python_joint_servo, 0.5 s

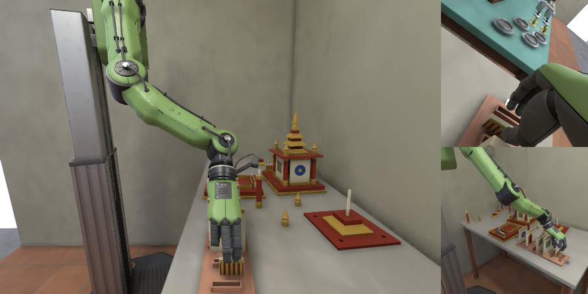R joints -4 37 55 -63 107, 261 -601 70, -2 -4 -100, -32 -94 4, 26, tips 15 27 125, 24 67 125, 6 67 125, -10 41 66. Torso joints 933. Base. Camera 137 -941 354, 30 94 -19, 95 -31 -3
arm.servo_j([-0.070, 0.652, 0.954, -1.108, 1.873])
arm.gripper.move(0.026)
arm.move_thumb(0.015, 0.027, 0.125)
arm.move_index(0.024, 0.067, 0.125)
arm.move_middle(0.006, 0.067, 0.125)
arm.move_ring(-0.010, 0.041, 0.066)
torso.move(0.933)
base.move(0.000, 0.000, 0.000)

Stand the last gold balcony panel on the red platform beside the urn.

arm.servo_j([0.023, 0.620, 0.764, -0.997, 1.841])
arm.gripper.move(0.025)
arm.move_index(0.023, 0.067, 0.126)
arm.move_middle(0.007, 0.067, 0.125)
